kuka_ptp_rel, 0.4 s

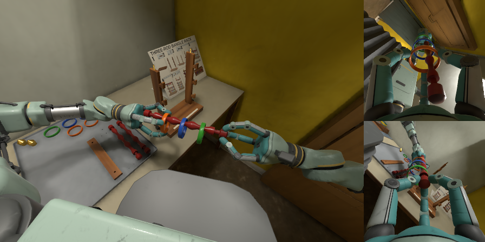R joints 70 68 -92 139 25 15 111, 343 -59 248, 16 99 4, 95 -16 26, 20, tips 0 -18 145, 15 9 146, -16 9 146. L joints 82 70 -103 116 -11 57 -51, 369 137 223, -9 -100 1, 98 -9 19, 63, tips 0 39 146, 34 -20 146, -35 -19 146. Torso joints 299. Base. Head 12 48. Camera 101 17 552, 65 14 -75, 21 -98 0

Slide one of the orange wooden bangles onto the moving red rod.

R: GRIP(4.7)
L: GRIP(70.6)
L: SET_thumb({thumb_x 0.0, thumb_y 12.9, thumb_z 2.5})
L: SET_index({index_x 14.1, index_y -8.9, index_z 2.5})
L: SET_middle({middle_x -13.8, middle_y -9.0, middle_z 2.5})
